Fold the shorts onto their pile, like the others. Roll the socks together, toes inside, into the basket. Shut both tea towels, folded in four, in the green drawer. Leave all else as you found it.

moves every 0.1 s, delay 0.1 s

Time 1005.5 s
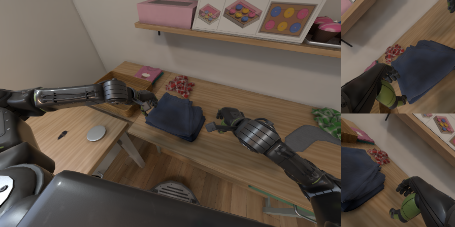C552 R554606316503598521514479597050t515515624i521579625m504579625r487580622l472581609e611599252 L476609339502600504448504415050t515486624i521421625m504420626r488420621l473418609e388558296 E513552

L499499499
hold
hold
hold
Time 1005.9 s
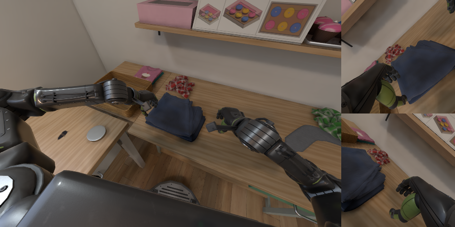C552 R555606316503598521514479597050t515515624i521579625m504579625r487580622l472581609e612598252 L476609339502600504448505415050t515486624i521421625m504420626r488420621l473418609e388558296 E513552

hold
R500500500
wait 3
B500499500
B500494499
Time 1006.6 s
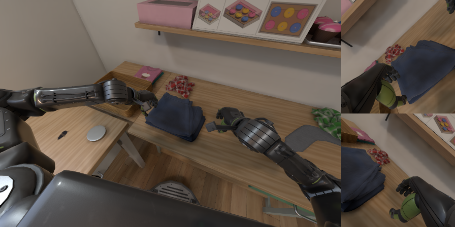C552 R554606316503598521514479597050t515515624i521579625m504579625r487580622l472581609e612599252 L476609339502600504448505415050t515486624i521421625m504420626r488420621l473418609e388558296 E513552

B499488498
B499481497
B498475496
B498469495
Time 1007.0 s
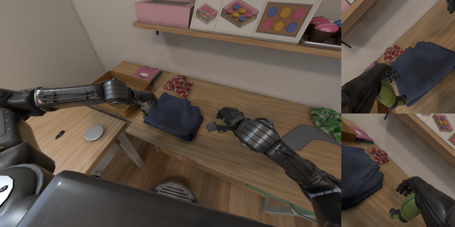C552 R555606316503598521514479597050t515515624i521579625m504579625r487580622l472581609e613598252 L477609338503600504448505415050t515486624i521421625m504420626r488420621l473418609e389558296 E513552

B498464494
B498459493
B497454492
B496449491
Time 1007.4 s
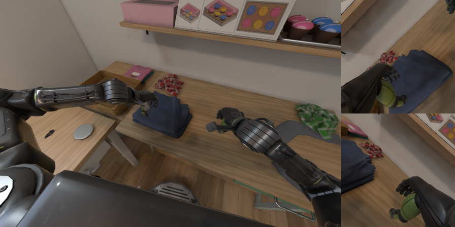C552 R555606316503598521514479597050t515515624i521579625m504579625r487580622l472581609e612598252 L476609339502600504448505415050t515486624i521421625m504420626r488420621l473418609e388558296 E513552

B496445491
B496442490
B496439489
B496435489
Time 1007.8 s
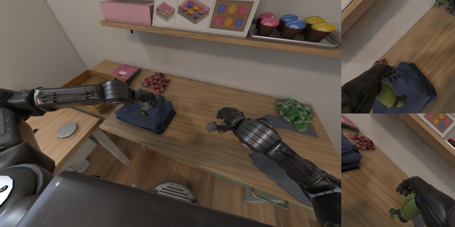C552 R555606316503598521514479597050t515515624i521579625m504579625r487580622l472581609e612599252 L476609339502600504448505415050t515486624i521421625m504420626r488420621l473418609e388558297 E513552

B496433489
B495432489
R501499498 B495432488
B495431488
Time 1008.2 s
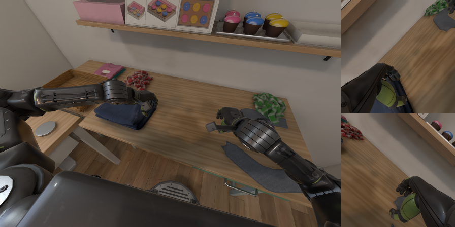C552 R555606316503598521514479597050t515515624i521579625m504579625r487580622l472581609e612599252 L476609339502600504448505415050t515486624i521421625m504420626r488420621l473418609e388558296 E513552

B495431488
B495432489
B496434489
B496436489
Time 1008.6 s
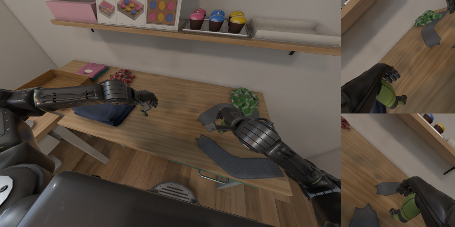C552 R554606316503598521514479597050t515515624i521579625m504579625r487580622l472581609e611599252 L476609339502600504448505415050t515486624i521421625m504420626r488420621l473418609e387558296 E513552

B496438489
B496441490
B496445491
B496449492
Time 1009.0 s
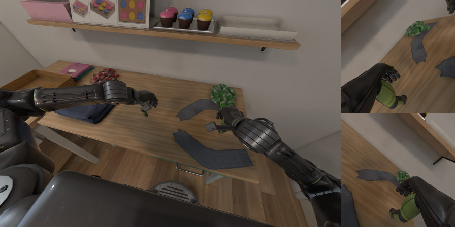C552 R554606316502598521514479597050t515515624i521579625m504579625r487580622l472581609e611599252 L476609339502600504448505415050t515486624i521421625m504420626r488420621l473418609e387558296 E513552

B497453492
B497458493
B498464494
B498470495
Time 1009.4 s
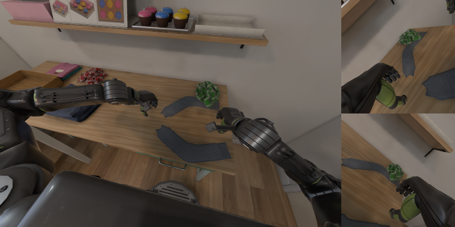C552 R554606316502598521514479597050t515515624i521579625m504579625r487580622l472581609e611599252 L476608339502600504448505415050t515486624i521421625m504420626r488420621l473418609e387558297 E513552

B499475495
B499481497
B499487498
B499494499
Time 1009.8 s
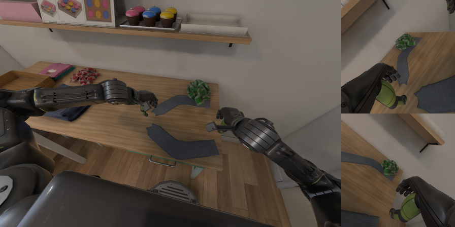C552 R554606316502598521514479597050t515515624i521579625m504579625r487580622l472581609e611599252 L476608339502600504448505415050t515486624i521421625m504420626r488420621l473418609e387558297 E513552

hold
hold
hold
hold
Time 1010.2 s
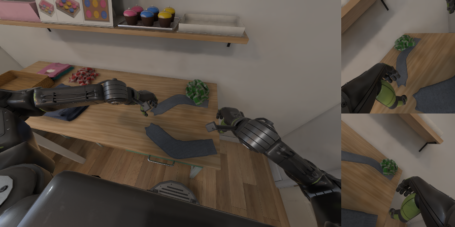C552 R554606316503598521514479597050t515515624i521579625m504579625r487580622l472581609e612599252 L476609339502600504448505415050t515486624i521421625m504420626r488420621l473418609e388558296 E513552

hold
hold
hold
hold
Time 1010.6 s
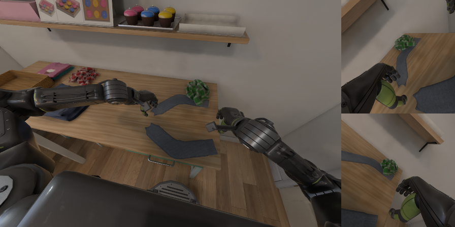C552 R554606316503598521514479597050t515515624i521579625m504579625r487580622l472581609e612599252 L476609339502600504448505415050t515486624i521421625m504420626r488420621l473418609e388558296 E513552

hold
E492502
E472506
E453510
E449511
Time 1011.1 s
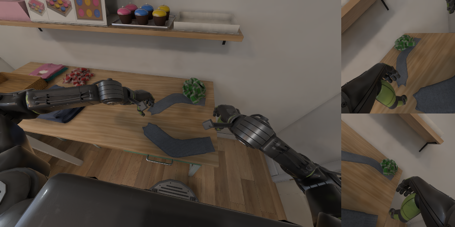C552 R549606319501598521508479597050t515515624i521579625m504579625r487580622l472581609e610598259 L469608337502600504453505412050t515486624i521421625m504420626r488420621l473418609e384557290 E509552

E463508
hold
hold
hold
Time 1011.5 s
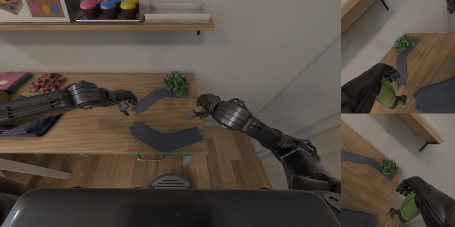C554 R535605326498598521493479598050t515515624i521579625m504579625r487580622l472581609e604598276 L453608332501600504467505406050t515486624i521421625m504420626r488420621l473418609e376557271 E500554

hold
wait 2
L501505509500505500500t500507500i500493500m500493500r500493500l500493500
L502511518500511500500l500495500
L503515523500513500500
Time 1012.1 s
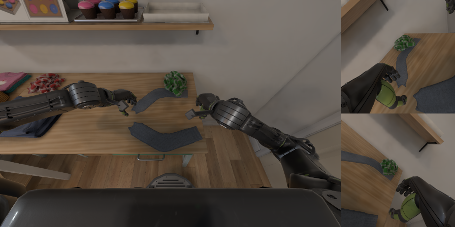C554 R534605326498598521493479598050t515515624i521579625m504579625r487580622l472581609e604598277 L453608333501600504465505406053t515487624i521419625m504418626r488419622l472416609e376557271 E500554

L503514523500513500500r500498500l500499500
L503514522500513500500l500498500
L503514521500513500500l500499500
L502514521500513501500
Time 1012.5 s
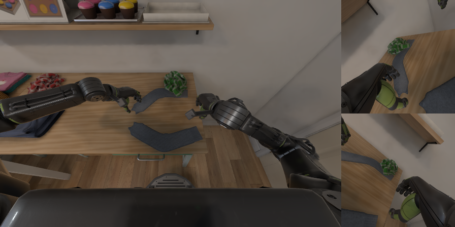C554 R534605326498598521493479598050t515515624i521579625m504579625r487580622l472581609e604598276 L454615343502600503447504415064t515493624i521414625m504413626r488413622l472411609e379559276 E500554

L502513522500513500500
L503513522500513500500
L503514521501513500500l500499500
L502517516501511501500e513505515
